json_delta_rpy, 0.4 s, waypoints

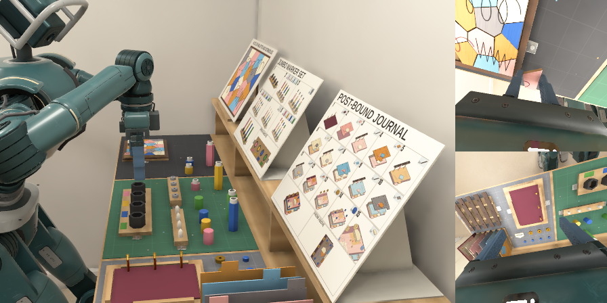R 311 -332 290, 1 0 -100, 0 100 0, 110. L 275 484 53, -1 3 -100, 6 -100 -3, 34. Base. Camera 325 -1344 652, 16 94 -31, 99 -16 2

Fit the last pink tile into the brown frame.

{"right": {"position": {"x": -0.3, "y": 0.1, "z": 0.2}}, "left": {"position": {"x": -3.2, "y": 48.1, "z": 1.4}, "rotation": {"roll": 1.7, "pitch": 0.0, "yaw": -26.1}, "grip": 0.25}, "base": {"forward": 0.0, "left": 0.1, "turn_left": 0.0}}
